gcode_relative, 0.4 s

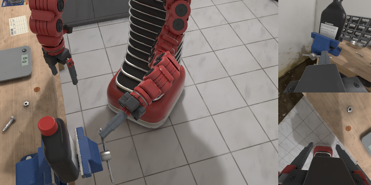R 685 14 947, 0 0 -100, 0 -100 0, 80. L 817 271 969, 94 -27 -20, -21 -94 28, 0. Camera 1102 550 1686, -52 -29 -80, -49 87 0

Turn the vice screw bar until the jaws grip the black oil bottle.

T1 G91 G1 X-1.7 Y-0.1 Z-0.7
T2 G91 G1 X18.1 Y14.3 Z-77.3 A-0.2 B-0.1 C0.5 S0.4
